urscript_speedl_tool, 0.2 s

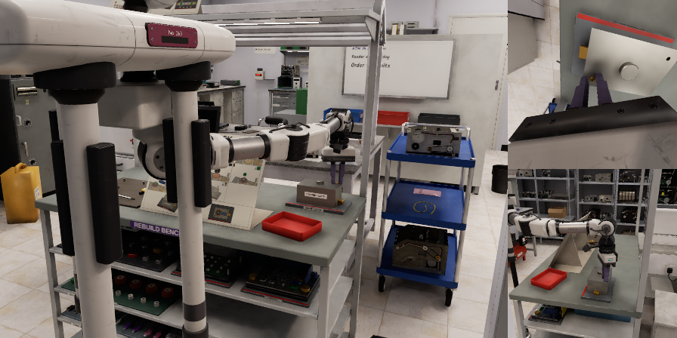R 300 421 1473, 1 100 -1, -100 1 0, 16. Base. Camera 514, 0 25 97, 100 -1 0

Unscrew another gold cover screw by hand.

speedl(in_tool([0.000, 0.001, 0.000, -0.01, 0.01, 0.72]), a=5)
rq_move(255)
set_base([0.000, 0.000, 0.00])
